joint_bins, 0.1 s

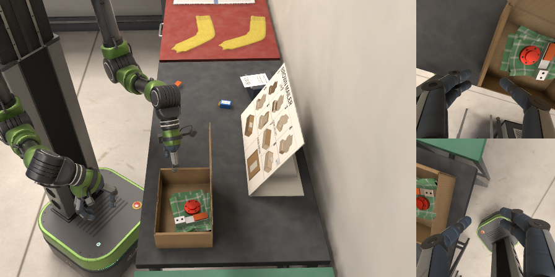R joints 18 -4 117 44 -93 110, 481 -254 152, 17 4 -98, -49 -87 -12, 50, tips 0 -34 146, 12 33 147, -12 32 146. L joints -20 7 103 15 -74 161, 521 32 126, -4 -1 -100, 76 -64 -3, 50, tips 0 34 145, 12 -33 147, -12 -33 147. Torso joints 697. Base. Camera 1150 -641 1151, -41 57 -71, 82 57 -1

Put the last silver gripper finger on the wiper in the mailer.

128 128 128 128 128 128 102 128 128 128 128 128 128 128 128 128 139 117 139 133 123 121 102 128 128 128 128 128 128 128 128 128 128 128 128 128
